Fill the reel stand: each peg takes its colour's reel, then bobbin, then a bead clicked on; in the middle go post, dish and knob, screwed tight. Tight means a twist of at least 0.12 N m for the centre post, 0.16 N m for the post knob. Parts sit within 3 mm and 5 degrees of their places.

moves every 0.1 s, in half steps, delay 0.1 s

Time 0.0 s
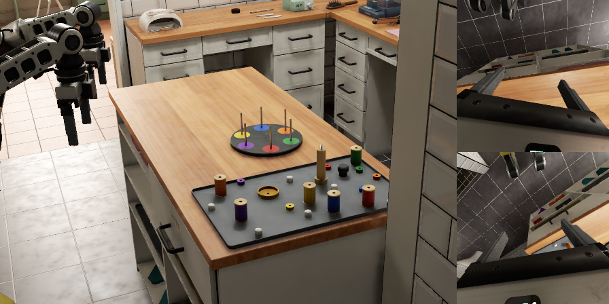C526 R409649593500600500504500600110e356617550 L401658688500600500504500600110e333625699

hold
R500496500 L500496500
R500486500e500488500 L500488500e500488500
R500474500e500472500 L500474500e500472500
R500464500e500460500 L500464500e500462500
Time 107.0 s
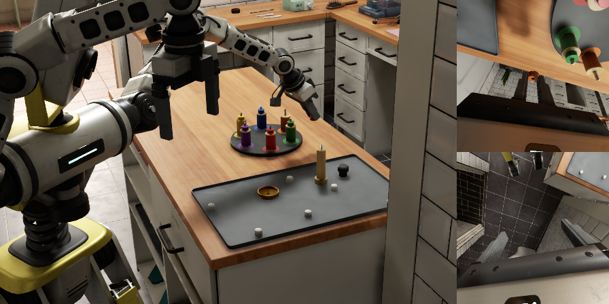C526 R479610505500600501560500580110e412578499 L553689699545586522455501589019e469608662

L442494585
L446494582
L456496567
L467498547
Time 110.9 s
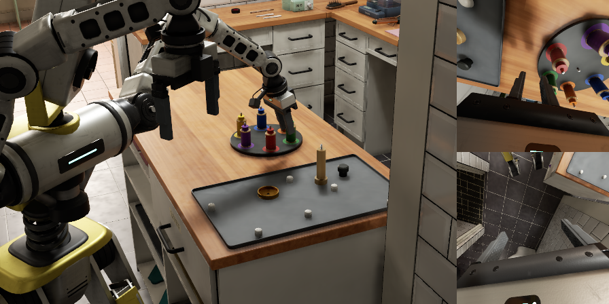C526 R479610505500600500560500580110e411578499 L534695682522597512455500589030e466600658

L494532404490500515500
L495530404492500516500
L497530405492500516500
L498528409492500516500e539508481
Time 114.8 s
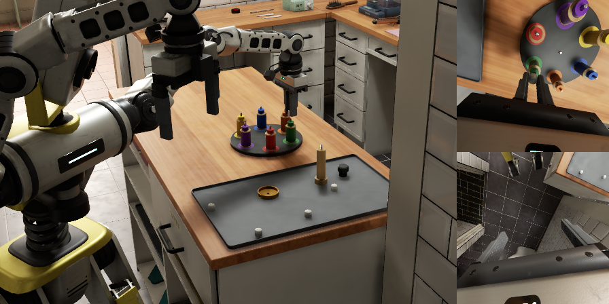C526 R479610505500600500560500580110e411578499 L538689704500600500455500589016e479621662

L499500502
hold
hold
L500506500
L500512500
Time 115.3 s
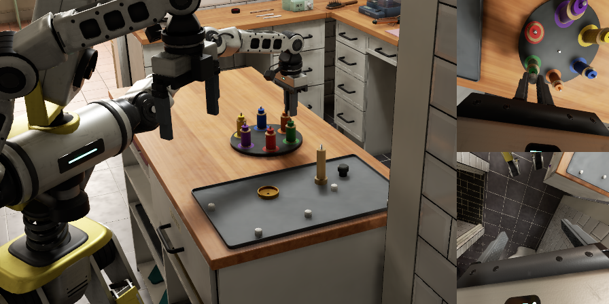C526 R479610505500600500560500580110e411578499 L537689704500600500455500589016e480622662

L500516500
L500514500
L500512500
L500512500
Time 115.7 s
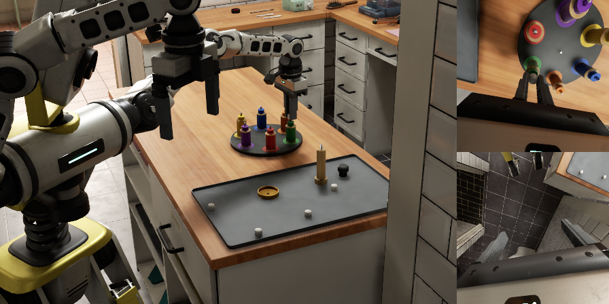C526 R479610505500600500560500580110e411578499 L537692704500600500455500589016e480623662

L500518500
L500524500
L500524500
L500530500
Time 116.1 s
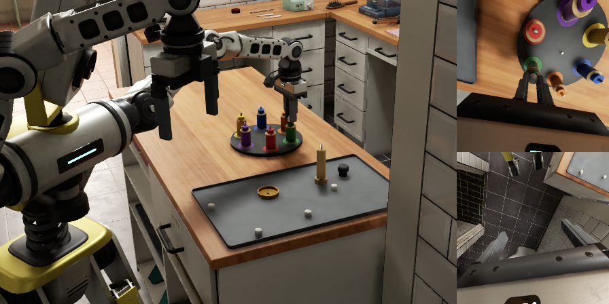C526 R479610505500600501560500580110e411578499 L537694704501600501454500589016e480624663

hold
hold
L500538500
L500542500
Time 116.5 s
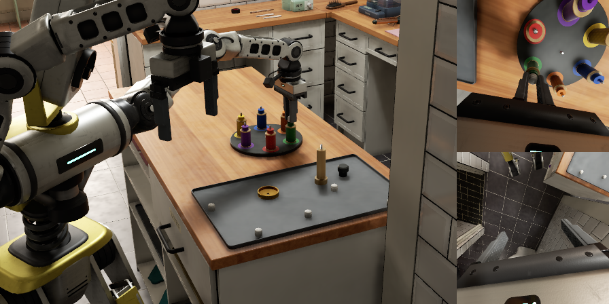C526 R479610504500600501560499580110e411578499 L537695704502600501454500589017e480625663

L500540500
hold
hold
L503506503500500500500
hold
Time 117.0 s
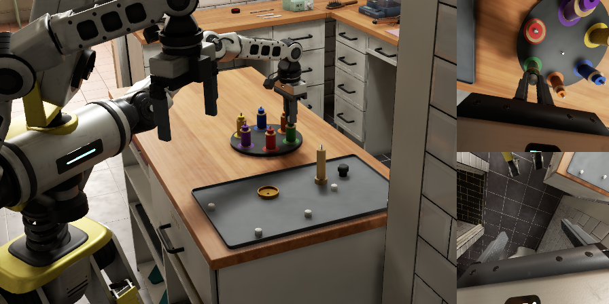C526 R479610504500600501560499580110e411578499 L537695704502600501454500589016e480625663

L502508505
hold
L502502501500500500500
hold
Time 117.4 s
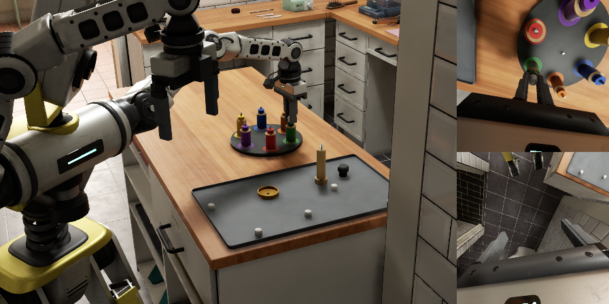C526 R479610505500600501560500580110e411578499 L537695704502600500454501589016e480625663

hold
hold
L500500500
hold
hold
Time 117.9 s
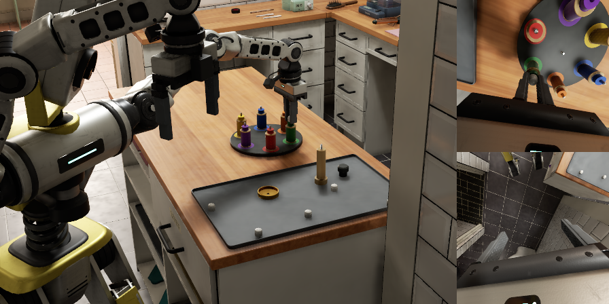C526 R479610505500600500560500580110e411578499 L537695704502600500454501589016e479624663

hold
hold
L500502500500500500510
hold
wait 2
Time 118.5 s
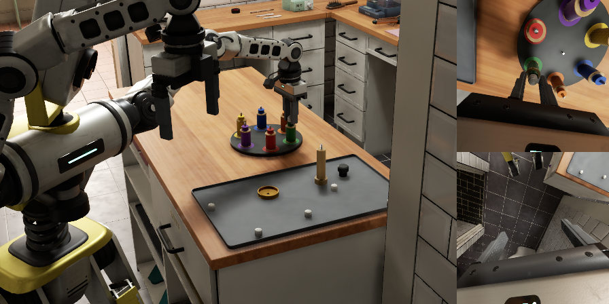C526 R479610505500600500560500580110e411578499 L537695704502600500454501589026e479624663

L500490500499502502500
L498468499499502504500
L498462499
L499474502
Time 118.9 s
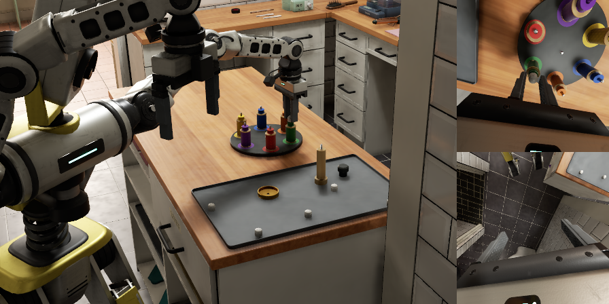C526 R479610505500600500560500580110e411578499 L537692704500600500455501589026e480624663

L500490500
hold
hold
L500500500500500500473
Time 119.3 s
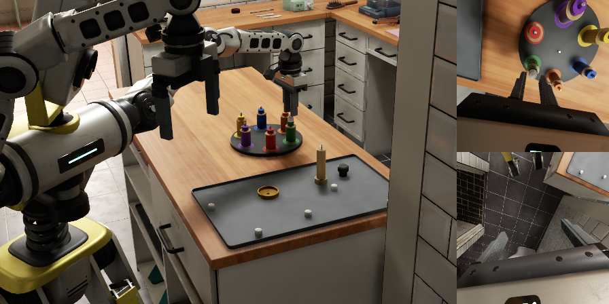C526 R479610505500600500560500580110e411578499 L537689704500600500455500589026e479622662

hold
hold
hold
L500502500
L500510500
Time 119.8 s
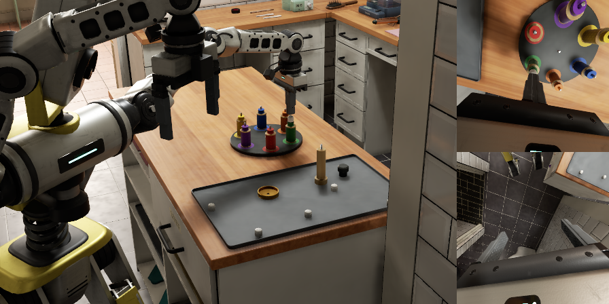C526 R479610505500600500560500580110e411578499 L537689704500600500455500589000e479622662

L500520500
L500526500
L500530500
L501534498
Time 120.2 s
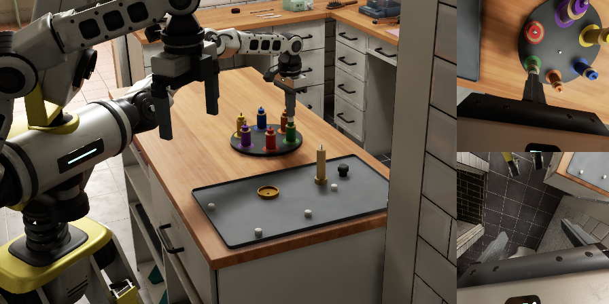C526 R479610505500600501560500580110e411578499 L537690704501600500454500589000e479623663

L501536498
hold
hold
L500514500
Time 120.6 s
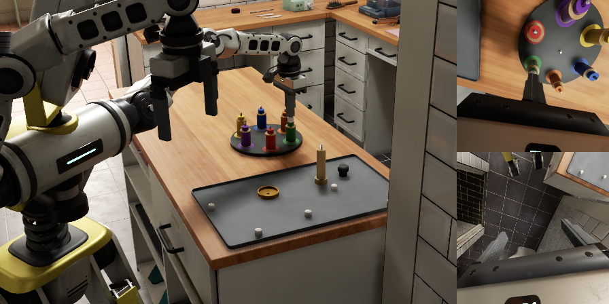C526 R479610504500600501560499580110e411578499 L537691704502600500454501589000e479623663

L500492500
L500486500
hold
hold
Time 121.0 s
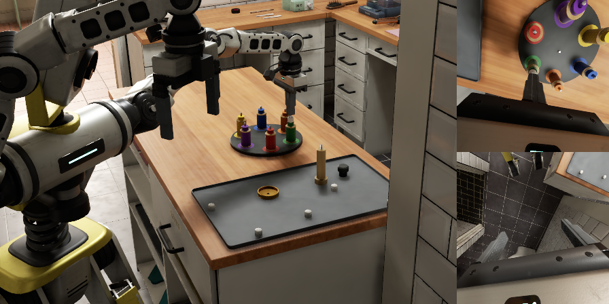C526 R479610505500600500560500580110e412578499 L537689704500600499455501589000e479623663

hold
hold
hold
L500500500500500500527
hold
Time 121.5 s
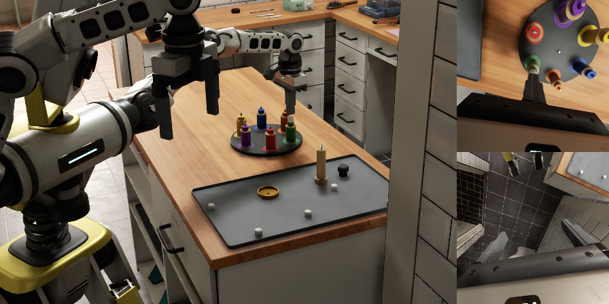C526 R479610505500600500560500580110e411578499 L537689704500600500455500589000e479623663

hold
hold
L500508500
L500526500
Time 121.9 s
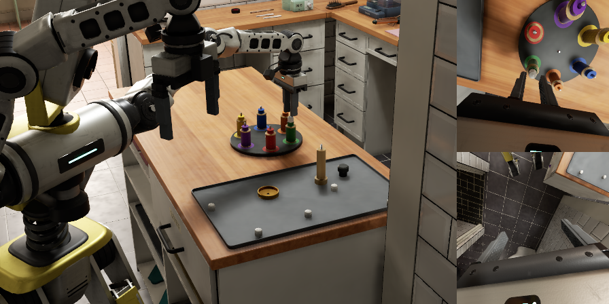C526 R479610505500600500560500580110e411578499 L537689704500600500455500589027e479623663

L501534498
L501524498
L500508500
hold
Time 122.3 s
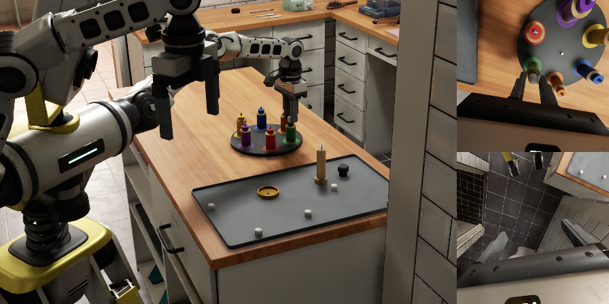C526 R479610505500600500560500580110e411578499 L537694704500600500455500589027e480625663

hold
L500502500500500500473
hold
L500500500
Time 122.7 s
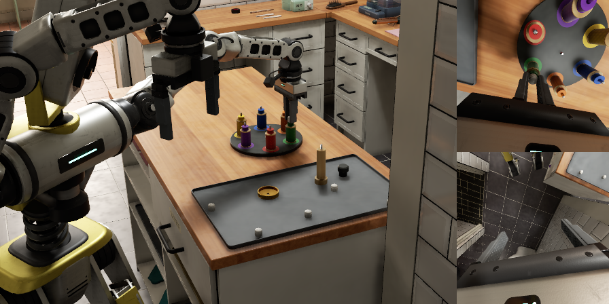C526 R479610505500600500560500580110e411578499 L537695704500600500455500589017e480625663

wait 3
L500496500
L500494500
L500492500
hold
hold
L500496500501500498510
L500498500
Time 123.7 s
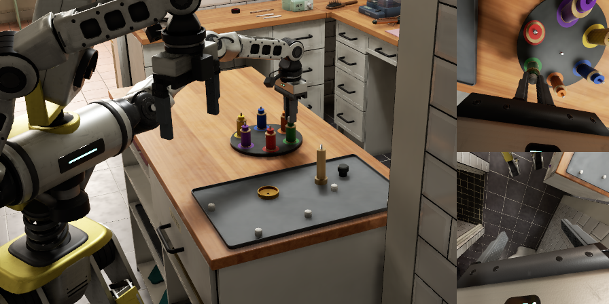C526 R480610505500600500560500580110e411578499 L537695704500600500455500589016e480625663

hold
L500506500
hold
hold
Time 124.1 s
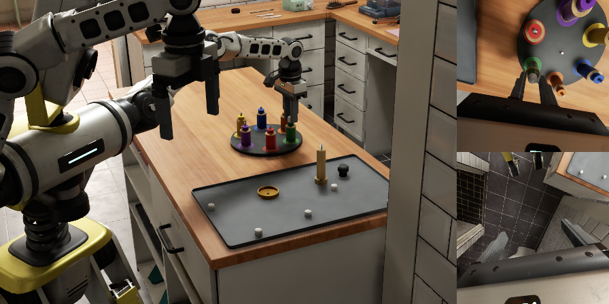C526 R479610505500600500560500580110e411578499 L537694704500600500455500589026e479625663

hold
hold
L500470496
L501442485
L501452453e484442492
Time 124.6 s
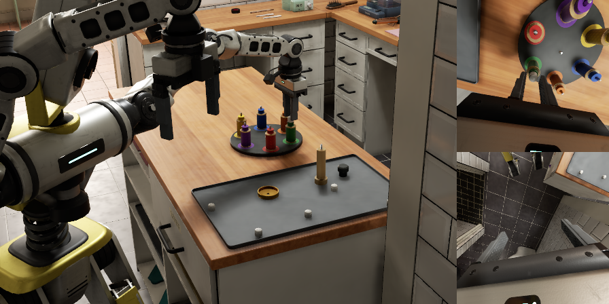C526 R480610505500600500560500580110e411578499 L537690704501600500455500589026e479623663

L501484419
L502506404
L503518401
L501524400
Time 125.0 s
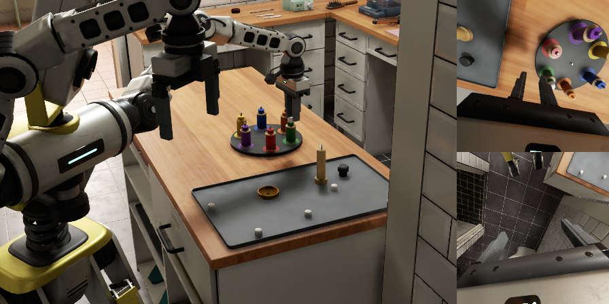C526 R479610505500600500560500580110e412578499 L538687686500600500455500589026e474611661

L502522398
L502522398
L501522400e514480480
L501522400
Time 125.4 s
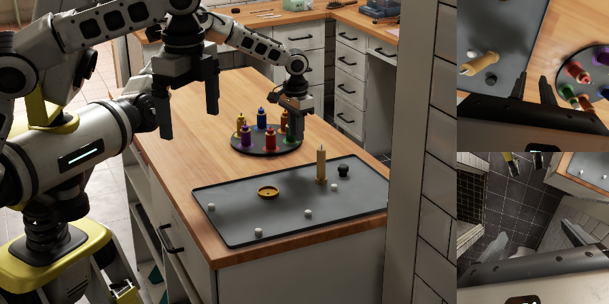C526 R479610505500600500560500580110e412578499 L538692664500600500455500589026e473605658

L501522400
L501524400
L503524401
L504522399e536500473
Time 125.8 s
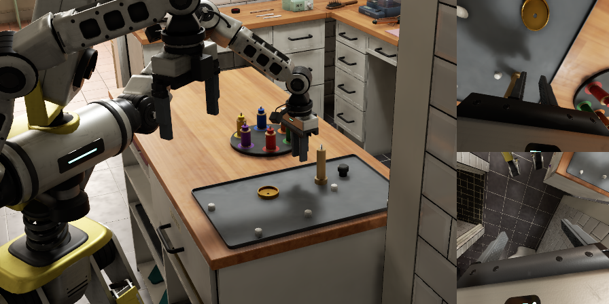C526 R479610505500600500560500580110e411578499 L538697642500600500455500589026e478602653

L502522398e538500467
L501522400e541504466
L501522400e542508462
L502522403e545508455
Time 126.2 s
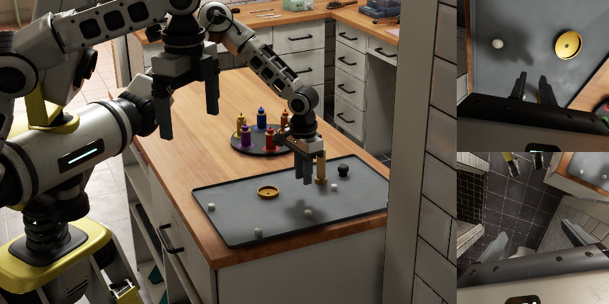C526 R479610505500600500560500580110e411578499 L539703616500600501455500589026e489603644

L501522406e544506450
L504516422
L502512443
L502506471
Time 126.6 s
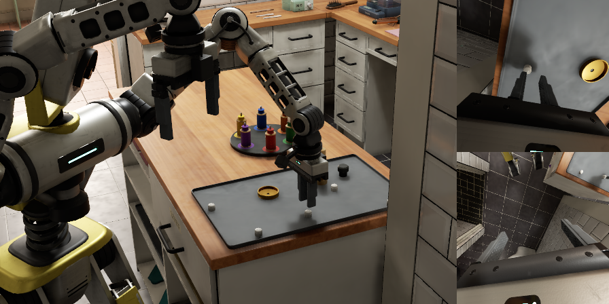C526 R479610505500600500560500580110e411578499 L539707600500600501455499589026e496604635

L501500492
hold
hold
L500514500
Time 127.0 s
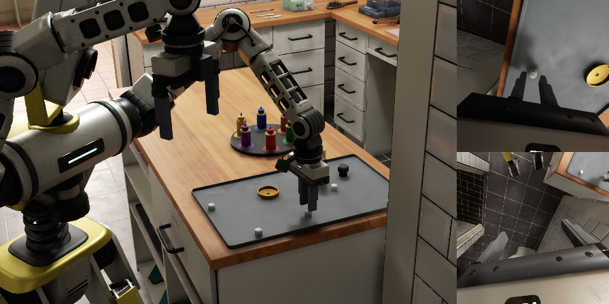C526 R479610505500600500560500580110e411578499 L539707598500600500455500589026e497604633

L501528503
L501530503
L500522500
L500512500
